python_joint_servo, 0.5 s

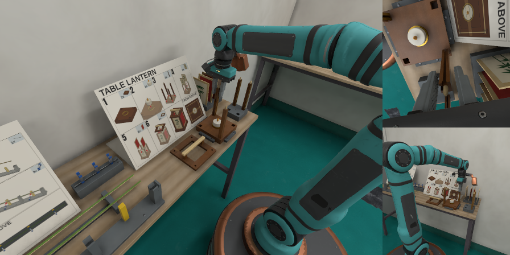R joints 8 -10 113 0 77 74, 546 -73 930, 0 -1 -100, 99 14 0, 26. Base. Camera 82 524 1372, 54 -53 -66, -66 -75 6
arm.servo_j([0.146, -0.170, 1.966, -0.006, 1.342, 1.284])
arm.gripper.move(0.026)
base.move(0.000, 0.000, 0.000)

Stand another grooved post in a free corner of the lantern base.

arm.servo_j([0.204, -0.174, 1.854, -0.006, 1.457, 1.226])
